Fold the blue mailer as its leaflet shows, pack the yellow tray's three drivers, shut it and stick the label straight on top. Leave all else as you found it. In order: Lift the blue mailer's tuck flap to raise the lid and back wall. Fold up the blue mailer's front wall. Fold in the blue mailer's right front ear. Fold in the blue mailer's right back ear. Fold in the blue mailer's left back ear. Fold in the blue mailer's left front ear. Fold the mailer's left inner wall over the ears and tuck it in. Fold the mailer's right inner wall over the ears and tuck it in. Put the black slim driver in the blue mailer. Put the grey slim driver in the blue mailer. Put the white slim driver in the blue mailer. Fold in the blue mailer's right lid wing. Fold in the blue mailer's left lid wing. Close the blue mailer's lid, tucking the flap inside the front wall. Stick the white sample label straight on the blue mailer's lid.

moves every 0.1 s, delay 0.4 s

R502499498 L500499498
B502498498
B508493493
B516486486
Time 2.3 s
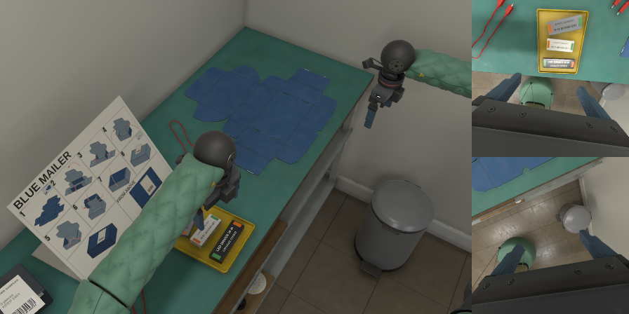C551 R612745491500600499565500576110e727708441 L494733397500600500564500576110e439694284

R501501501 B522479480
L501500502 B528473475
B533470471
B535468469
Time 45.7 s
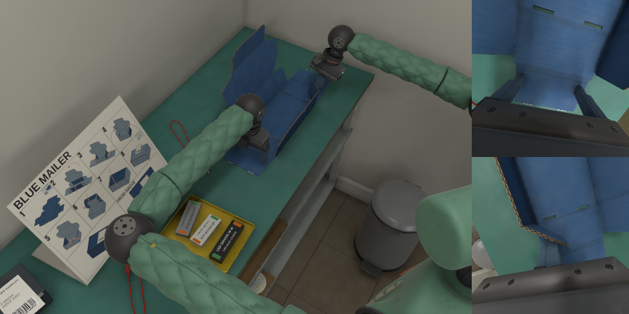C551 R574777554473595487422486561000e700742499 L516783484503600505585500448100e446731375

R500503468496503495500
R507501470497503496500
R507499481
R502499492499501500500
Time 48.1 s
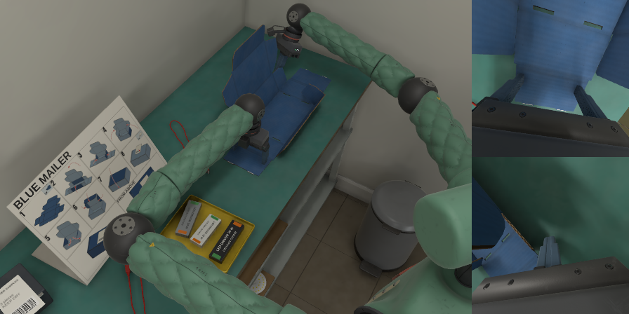C551 R544780584471591471453512587000e647740508 L516783484503600505585500448100e446731375

R519493467509494500500e539500496
R510494465510492497500
R499497464511492495500
R491500465511492494500
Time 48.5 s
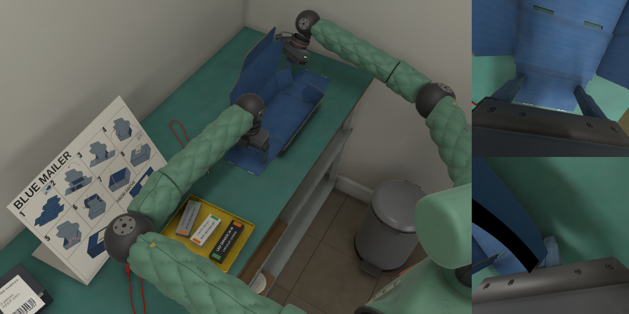C551 R550779573467590473450507586000e662745507 L516783484503600505585500448100e446731375

R483503471510492496500
R478504478510493500500
R474504486510493503500
R472501492509494505500
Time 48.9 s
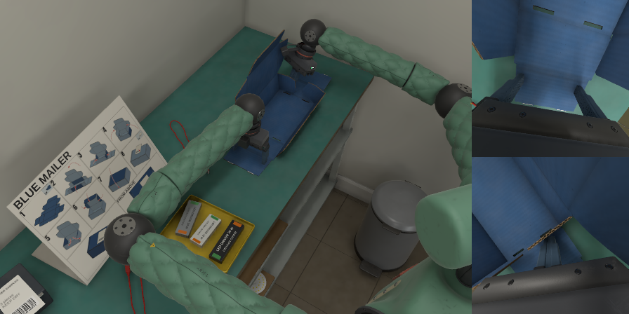C551 R553778559473595485441496581000e676743505 L516783484503600505585500448100e446731375

R480499496505496504500
R493499499502499502500
hold
hold
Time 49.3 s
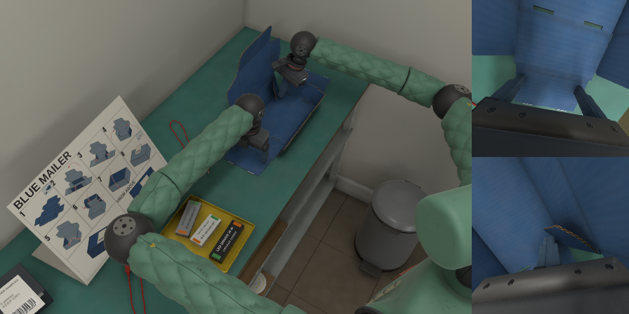C551 R544780551474596496433484573000e675744505 L516783484503600505585500448100e446731375

hold
hold
R518497504496495496500e501494501
R535494509493491492500
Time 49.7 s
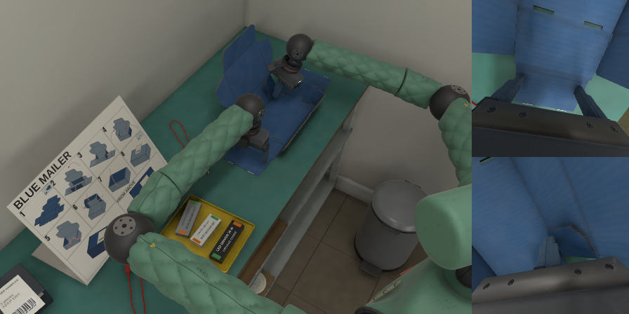C551 R540780550471596499432480571000e673745506 L516783484503600505585500448100e446731375

R538487516494490494500
R529481516497490497516
R524467510500491497500
R518457499503492496540
R508458486504494495540
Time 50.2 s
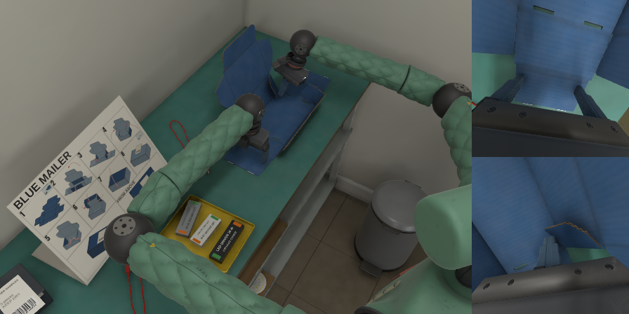C551 R548778553476597492427487567000e675743506 L516783484503600505585500448100e446731375

R497468475503496493540e488485504
R488488468502497492540e483491504
R484506468501498492524
R489527480
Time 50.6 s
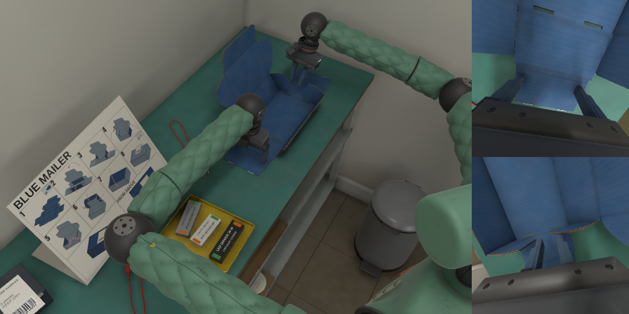C551 R558766557482598489418492557037e678737506 L516783484503600505585500448100e446731375

R496540492
R500546498
R500542499500500500500
R500532498
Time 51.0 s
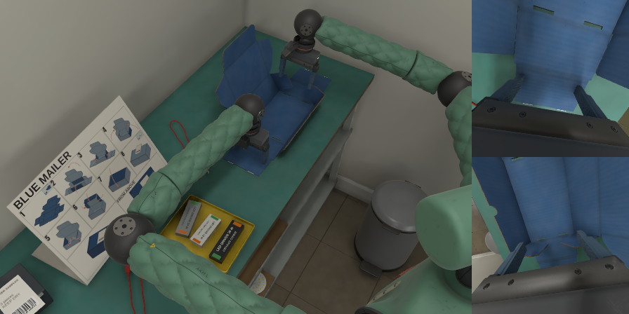C551 R555760545493599492415499553100e674733507 L516783484503600505585500448100e446731375

R499519498e496506500 L500513500502500499460
R500513499 L499501502506495497460
R500512500 L497488505511489496460
R500513500 L493484509512484495460
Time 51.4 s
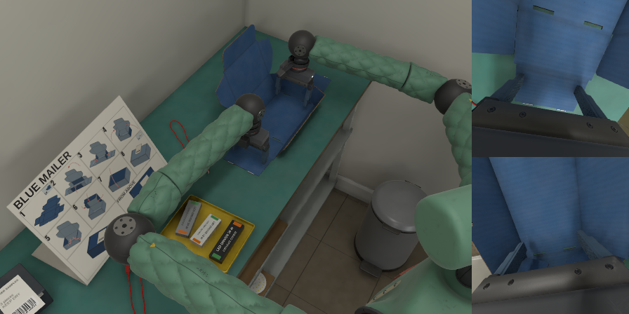C551 R554779543495599491415500553100e675741506 L516783484503600505585500448100e446731375

L489486514511483494460e493504488
L486495517510484494460
L483497518509484494460
L478499519508486495460
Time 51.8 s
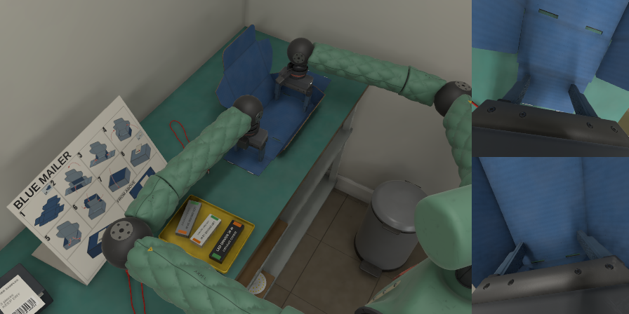C551 R554783543495599491415500553100e675742506 L516782485506599512589501454066e444733372

L472500522507488495472
L464501526506493496500
L462502528505497497500e503507504
L479503527505496496500
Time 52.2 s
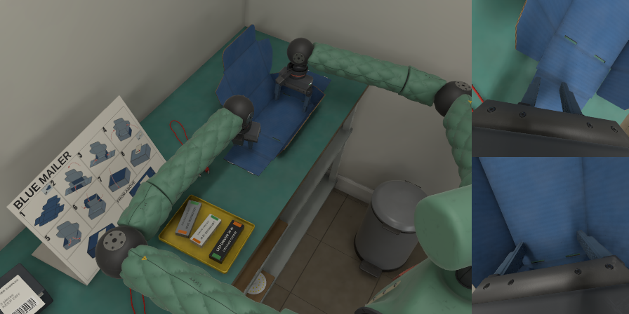C551 R554783543495599491415500553100e675742506 L510779492509596528597498476028e442735368

L502502522506494494500
L518500510505495497500
L523497497504497502500
L531494489503497508500
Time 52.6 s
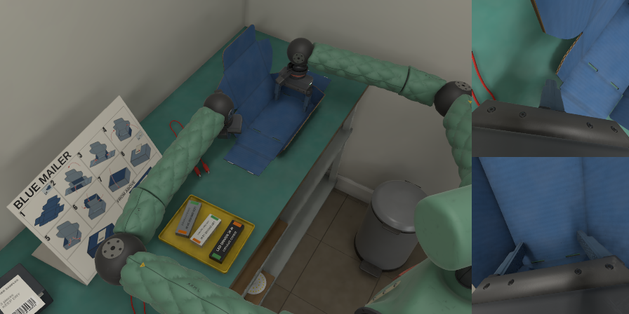C551 R554783543495599491415500553100e675742506 L496779502511592537599493487000e441738367

L537494488503497512500
L541493494502497515500e515483527
L539495502499497516500e522480536
L533497513497498514500e528482541
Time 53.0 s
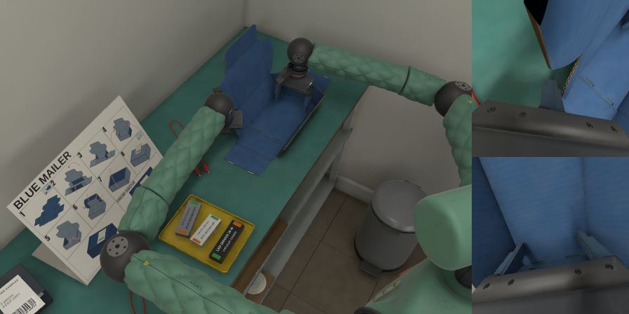C551 R554783543495599491415500553100e675742506 L499780508512589543599490493000e443741369

L528500522495500512500
L520503528495502508500
L512504529496503504500
L502504525498502502500
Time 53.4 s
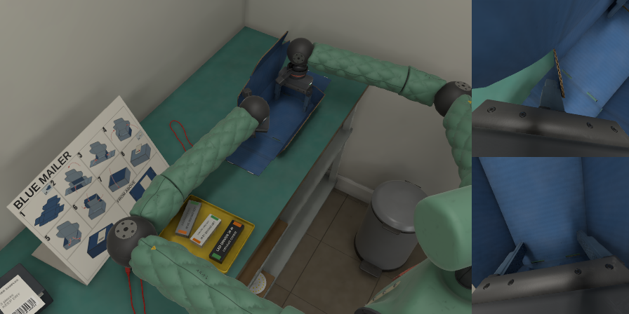C551 R554783543495599491415500553100e675742506 L517778505491588546599511498000e448734378

L498502520499502501500
L498500511
L498499504
L499499500
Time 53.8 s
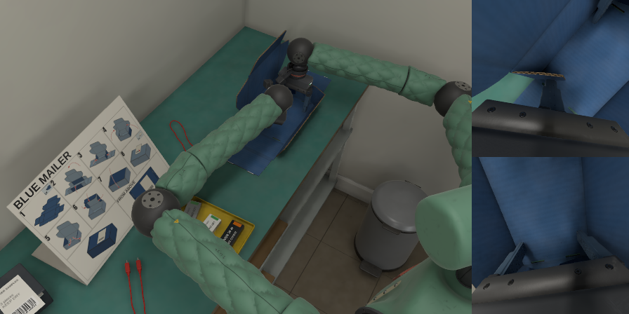C551 R554783543495599491415500553100e675742506 L525779516481589540597523495000e460730393

hold
hold
hold
L499500499
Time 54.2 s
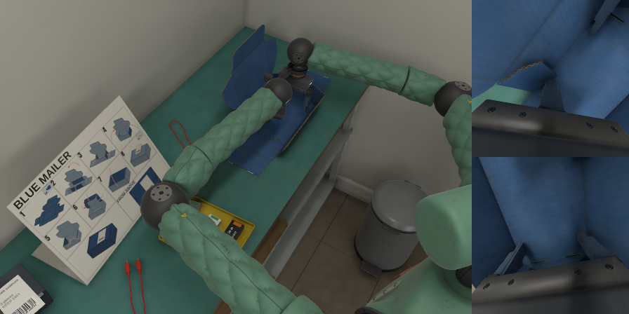C551 R554783543495599491415500553100e675742506 L525780522481590540597524493000e463730396

hold
hold
hold
L500498488499502499500
L501496475498503497500e488501488
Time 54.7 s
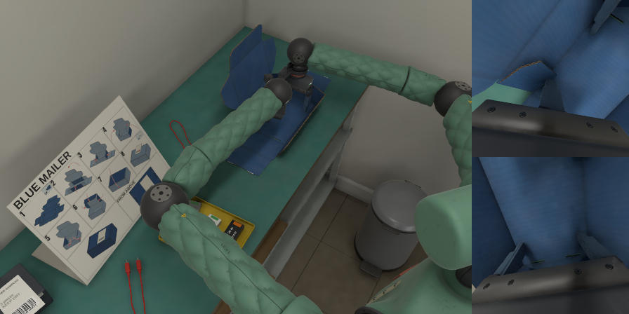C551 R554783543495599491415500553100e675742506 L525780522481590540597524493000e463730396

L496494466496504495500e481501480
L493493462495504494500e479502477
L496496457495502493500
L503497452495499493500
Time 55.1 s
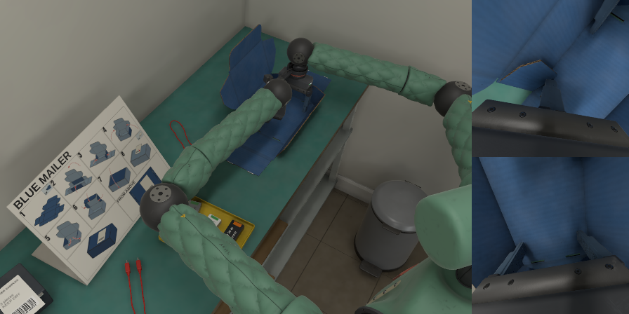C551 R554783543495599491415500553100e675742506 L525780520482590540597523492000e462730395

L511498451495498495500
L516499453495498497500e488504483
L522499456496499497500e493504489
L526500460497499497500e496506493
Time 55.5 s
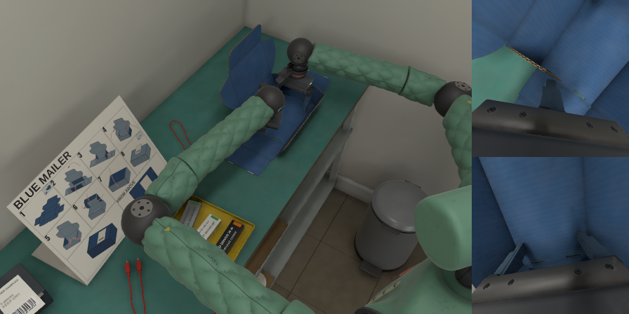C551 R554783543495599491415500553100e675742506 L523778504491593535598515487000e453730385

L534502466499499498500e500507500
L538502474501499498500
L530501495502498498500
L516499514502497497500
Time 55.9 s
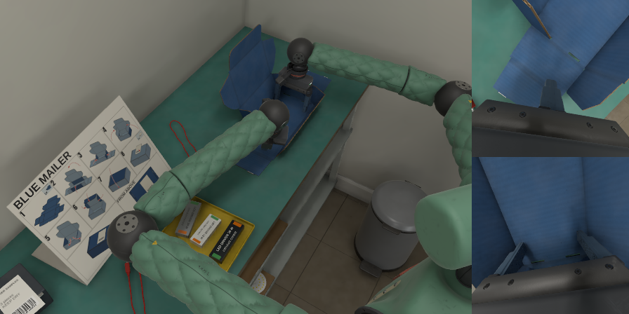C551 R554783543495599491415500553100e675741506 L530777485495596529599508489000e447731377

L499499521501496497500
L485499521501495498500
L479500527500494498500
R499513499 L480503533500493497500e506504507
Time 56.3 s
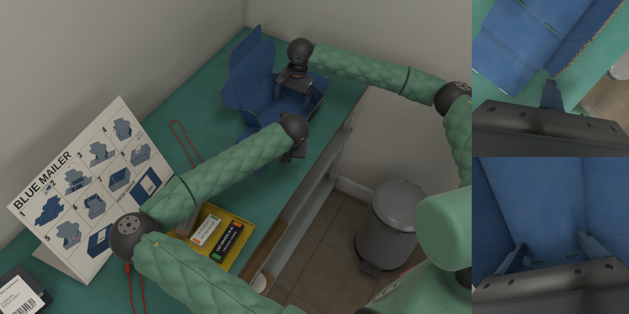C551 R554783543495599491415500553100e675742506 L543778475497595530599506491000e448734379

L487505537499492496500e510505512
L494502535498492495500e513507515
L502499530498493493500e516508518
L509501528498493492500e519510520
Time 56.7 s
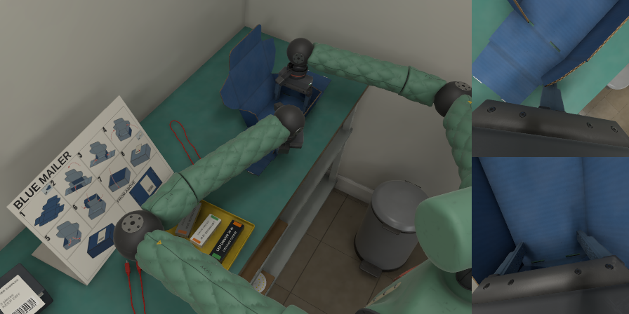C551 R554783543495600492415500553100e675742506 L539776484498595531600503499000e450735380

L517503524497493492500e521512521
L522503519497493493500e521511520
L521503512498493495500e517508516
L517501506499493496500
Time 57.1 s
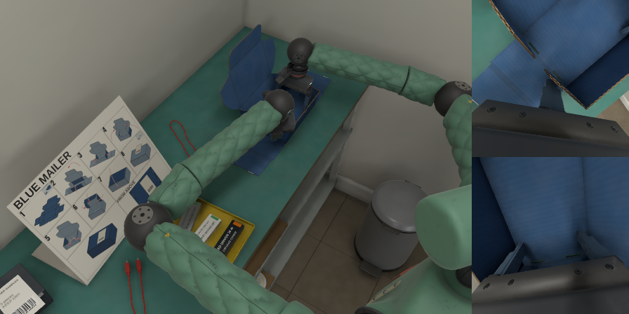C551 R554783543495599491415500553100e675742506 L536778497501596529600496508000e455736387

L510500501499495497500
L501499499
L488497495501496501500
L477496489502492502500
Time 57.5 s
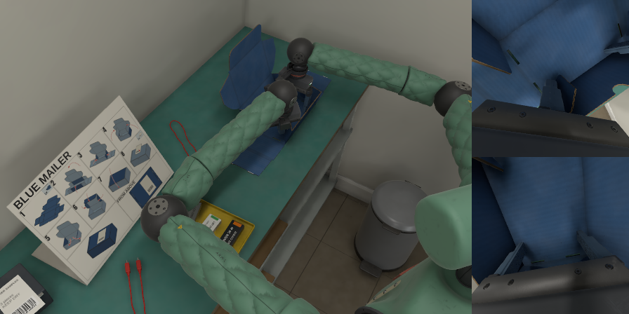C551 R554783543495599491415500553100e675742506 L544780507509597524597486521000e463739395

L472494481502489502500
L471493476501488502500
L470494476498486502500
L470497479496484501500e488495487
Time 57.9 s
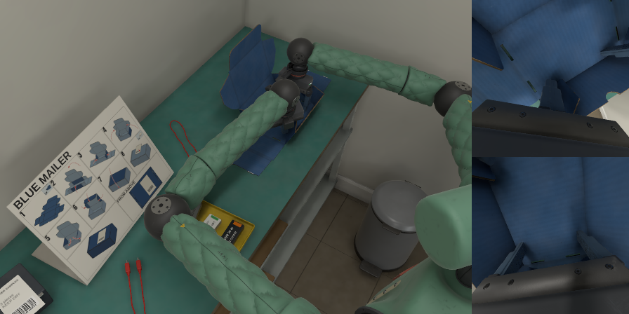C551 R554783543495599491415500553100e675742506 L545780507509597524595484527000e463740395

L471498479495483502500
L471498477496483504500
L472498473497484505500
L472499469497484506500
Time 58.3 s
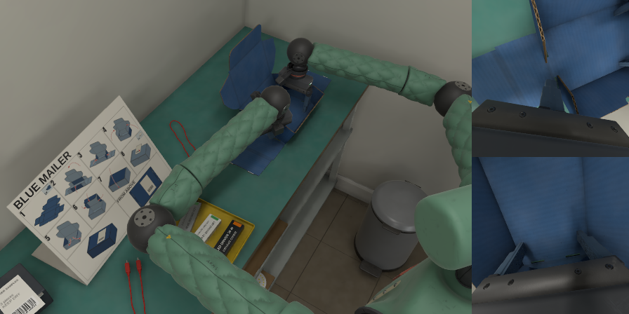C551 R554783543495600492415500553100e675742506 L533777499502597526589486543000e455739386

L473500466498484507500e486493481
L474500464499484508500
L474500464499485509500
L475500466499486508500
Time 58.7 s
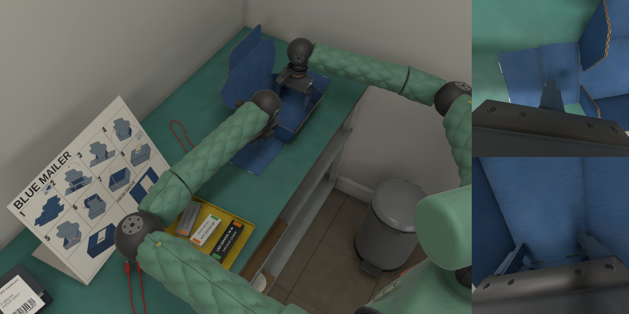C551 R554783543495600492415500553100e675742506 L520777489492598520576493564000e449736379

L484499478499491505500
hold
hold
L501499500500500500500
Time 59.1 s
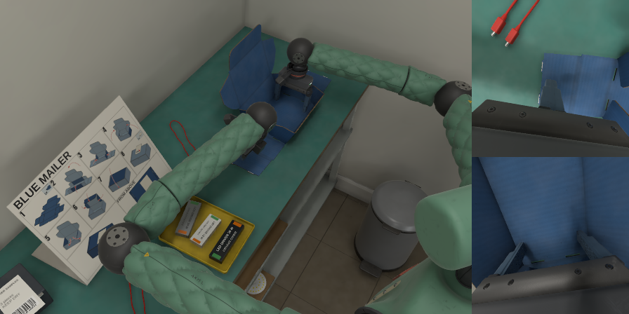C551 R554783543495600492415500553100e675742506 L509778474477596515559502580000e442733370

L500499499
hold
hold
hold
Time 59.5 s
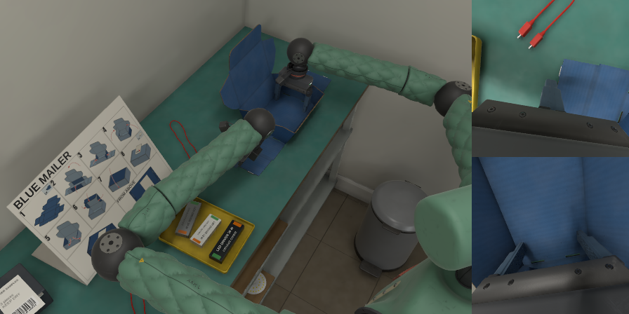C551 R554783543495600492415500553100e675742506 L505778469471595512553505585000e440733366

L501508500
L502516500e502508502
L501517500
L501510501
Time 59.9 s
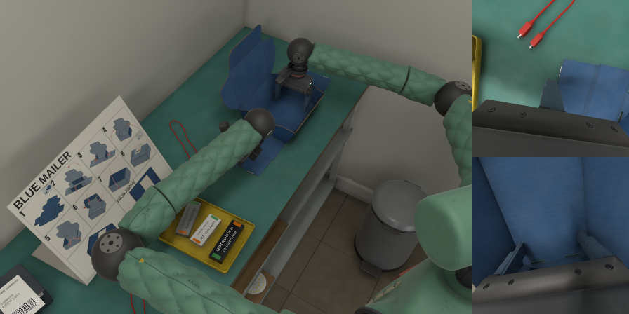C551 R554783543495600492415500553100e675742506 L505778469471595512552505585000e440733366

L502504502
L503502504
L504502505
L504501505
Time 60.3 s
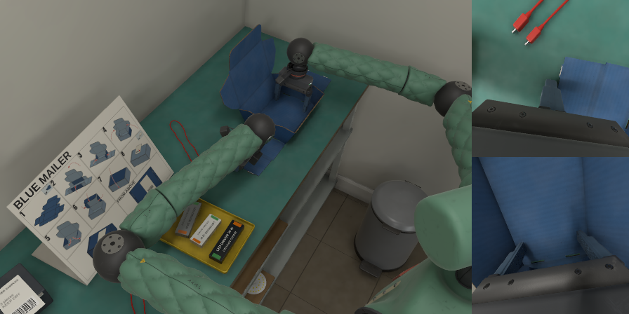C551 R554783543495600492415500553100e675742506 L505783469471595512552505585000e441735366

L503497504
L502493503502500500500
L502487504509500500500
L502484505516500499500
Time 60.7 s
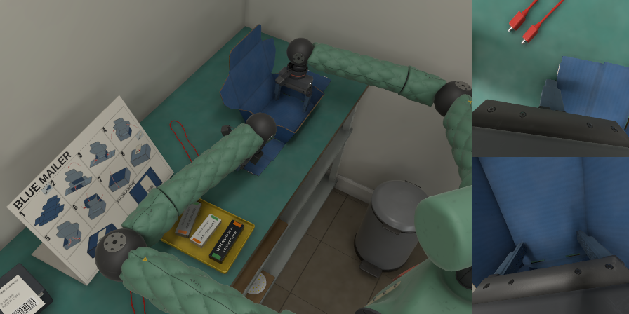C551 R554783543495600492415500553100e675742506 L506783471471595512552506585000e441735368

L503484506519500495500
L503485507519500491500e490511478
L504485510518501490500
L505486512518501490500
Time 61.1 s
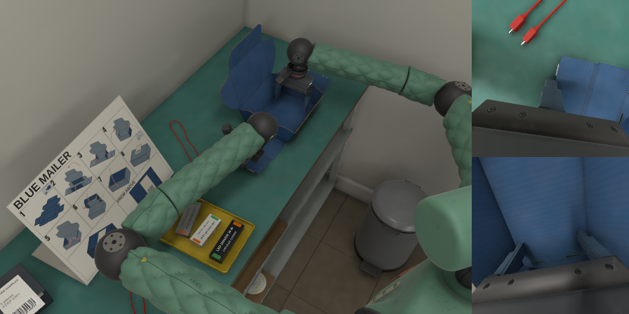C551 R554783543495600492415500553100e675742506 L507780471470594518552500585000e441735368

L507489515518500489500
L507494518518500489500
L508496519518500489500
L508501518518500490500e501529487
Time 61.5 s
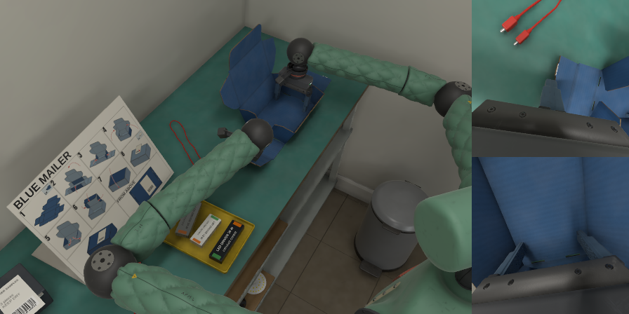C551 R554783543495600492415500553100e675742506 L508774474481589541551473582000e437738359

L507508515517500490500e501531484
L505513511515500491500
L504520508508500496500
L504520505500500501514
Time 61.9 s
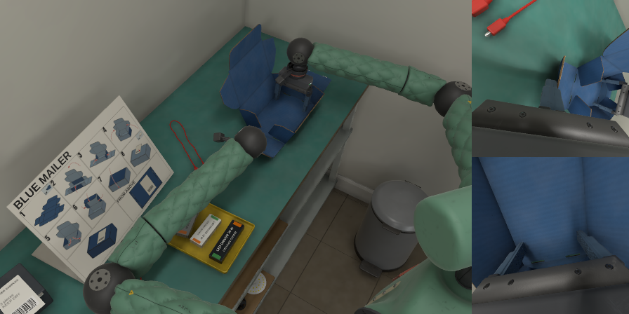C551 R554783543495600492415500553100e675742506 L511772481494579562544447572000e435747352

L504503505
L503484505499500501534e501490510
L503477506501500499500e500490508
L505479508503500498525e502496508
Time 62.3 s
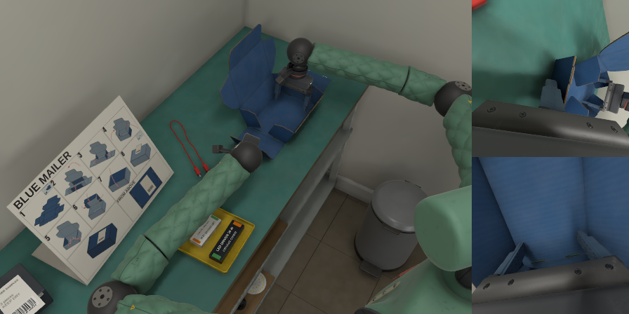C551 R554783543495600492415500553100e675742506 L513778485501569573539433563000e436758347

L507484512504500498500e505501511
L510486516504500498506e507502515
L513488519e510500521
L513490521501500499504e511499523
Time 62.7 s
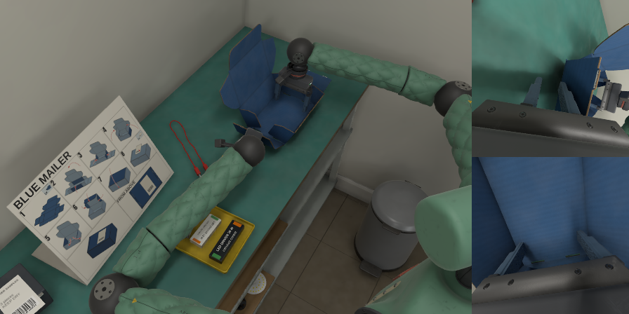C551 R554783543495600492415500553100e675742506 L514773487501569572539433563044e437756350

L514490522e513498526
L514490522500500500506e513496526
L514489522
L514490522500500500505
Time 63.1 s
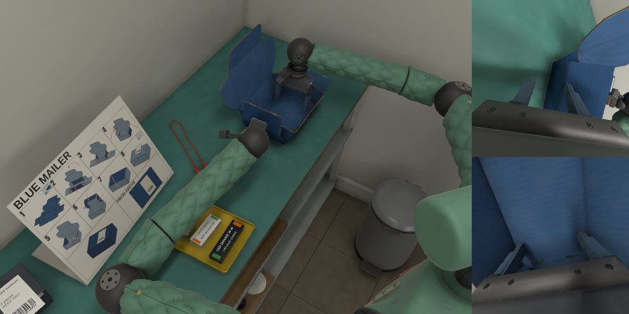C551 R554783543495600492415500553100e675742506 L519768495502566575538430560060e439756356

L512493519497500502500
L511495517494500504500
L508498513490500507500e515478529
R500510499500500500503 L506501509487500508500e515476528
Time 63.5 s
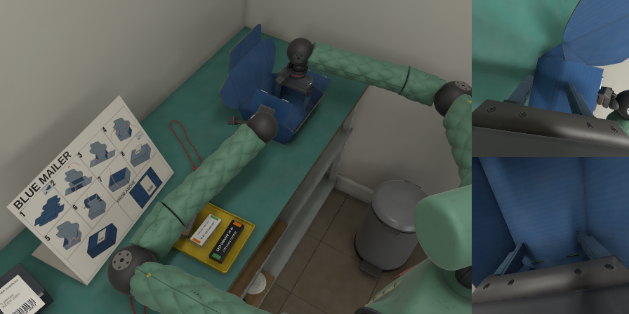C551 R554783543495600492415500553100e675742506 L525764504502566575537430561070e445753367

R500492499 L503501504490500506500e511484519
R500472499500500500507 Le506495509
R499452498 L499499498
R500446497500499501503
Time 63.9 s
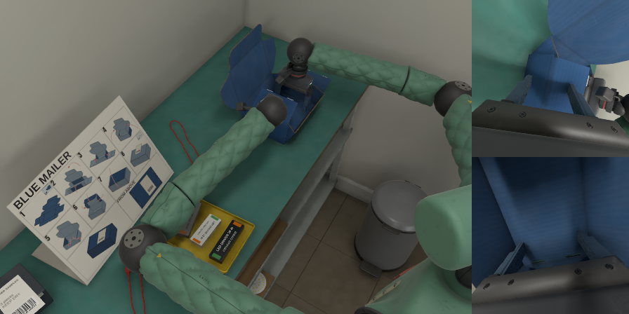C551 R554783543495600492415500553100e675742506 L529763511497574567542440568070e450747378

R503453503499499502500
R506466512497500502500
R511484523495500503500
R513500528495500504500
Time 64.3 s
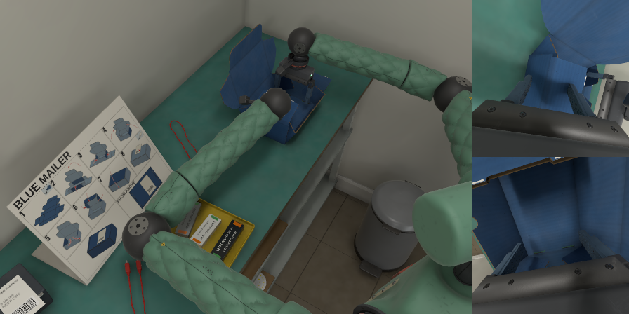C551 R554771543495600492415500553110e675738507 L529764512495578563544446571070e453742383

R510511520497501503500
R504515507e497506500
R500511500500500500500
R500508498500500500487
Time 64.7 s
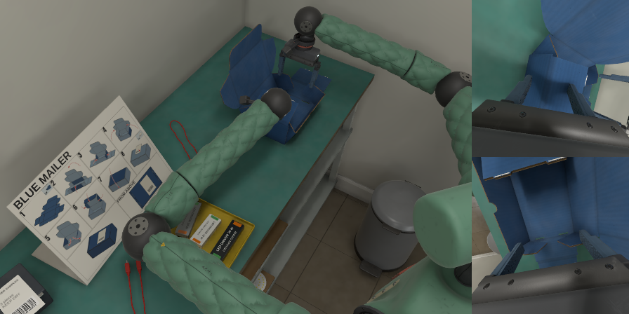C551 R557760550491599487415499552110e674733507 L530763512495578563544445571070e453742383

R501509497
R501510497501500501462
R502510497
R501510496500500500468
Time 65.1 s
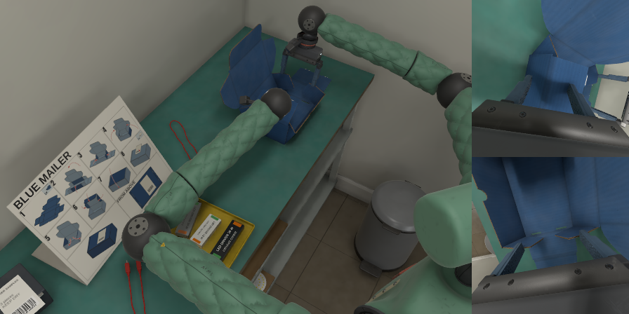C551 R559763554489598485415499553110e675734507 L529763512495578563544445571071e453742382

R501511496499500498500
R501509496499500498484
R500509496
hold
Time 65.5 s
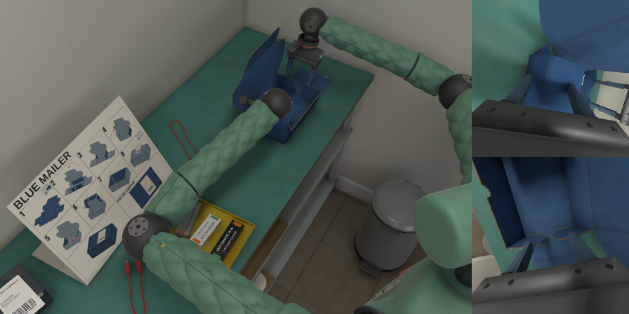C551 R559765554488598485415498553061e677735506 L530763512495578563544446571070e453742383

hold
R501506497
hold
hold
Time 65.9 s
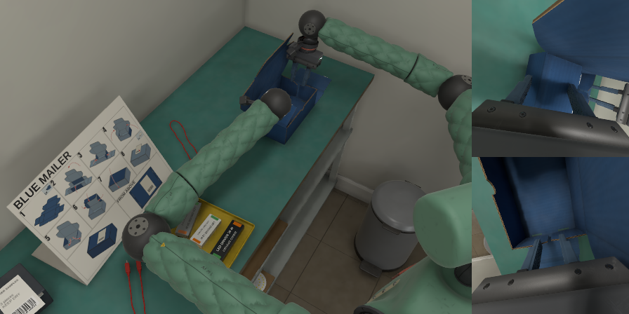C551 R559766553489598484415499553034e677736506 L530763512495578563544446571070e453742383

hold
hold
hold
L501503502494500504496
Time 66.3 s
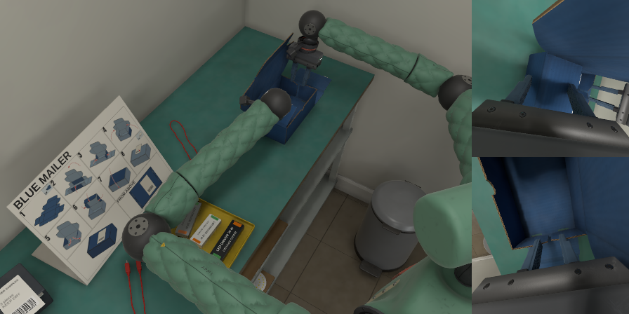C551 R559766553489598485415498553034e677736506 L530763512495578563544446571070e453742383

L502507504487501509491
L502509503484501511500
L501509501484500512486
L499510498485499513500e521481525
L499511498486499514491e522483524
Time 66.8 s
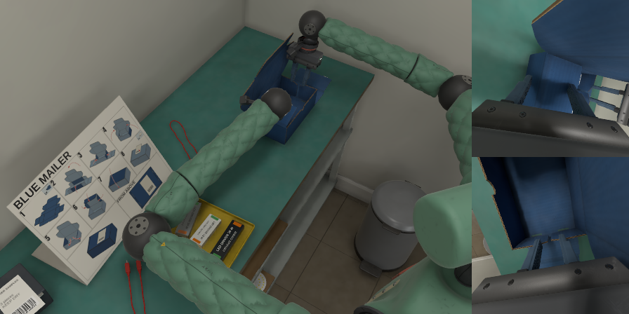C551 R559766553489598485415498553034e677736506 L530764512493579560545448573070e454741384

L497511497488499513500e520489520
L497512498491499511490e517493516
L496513496494499510492
L496514497497500507492
